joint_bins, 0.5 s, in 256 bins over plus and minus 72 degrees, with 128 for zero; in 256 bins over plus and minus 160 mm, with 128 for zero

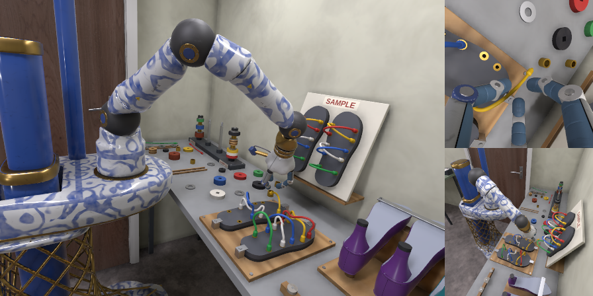R joints 70 48 45 96 -6 48 -41, 505 -210 109, 23 38 -89, 95 12 30, 24, tips 0 -20 146, 18 10 146, -17 10 146. Torso joints 536. Base. Camera -50 -770 451, 50 82 -29, 86 -50 9

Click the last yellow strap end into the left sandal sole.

127 139 127 121 137 127 135 43 128 128 128 128 128 128 128 128 128 128 128 128 128
